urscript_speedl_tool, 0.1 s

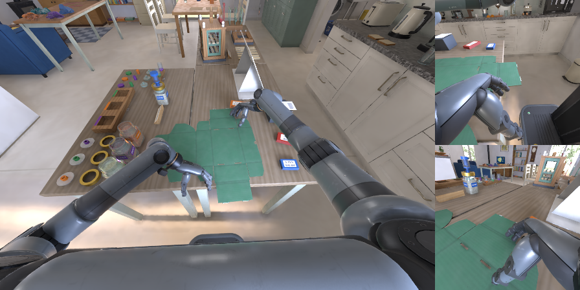R 107 571 607, -47 86 -22, -34 6 94, 83, tips 17 -3 124, 28 96 125, 6 97 125, -17 94 122. L -83 573 203, 7 85 -52, -94 -12 -33, 83, tips 17 3 124, 28 -96 125, 6 -97 124, -17 -96 121. Base. Head -2 53. Camera 1429, 0 80 60, 100 0 0

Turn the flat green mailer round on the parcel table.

speedl(in_tool([-0.021, 0.008, 0.035, 0.00, 0.00, 0.00]), a=5) # right
rq_move(36) # right
set_thumb([0.000, 0.000, 0.000]) # right
set_index([0.000, 0.000, 0.000]) # right
set_middle([0.000, 0.000, 0.000]) # right
set_ring([0.000, 0.000, 0.000]) # right
speedl(in_tool([0.018, -0.065, 0.000, 0.00, 0.00, 0.00]), a=5) # left
rq_move(35) # left
set_thumb([0.000, 0.000, 0.000]) # left
set_index([0.000, 0.000, 0.000]) # left
set_middle([0.000, 0.000, 0.000]) # left
set_ring([0.000, 0.000, 0.000]) # left
set_base([0.000, 0.000, 0.00])
set_head([0.00, 0.00])
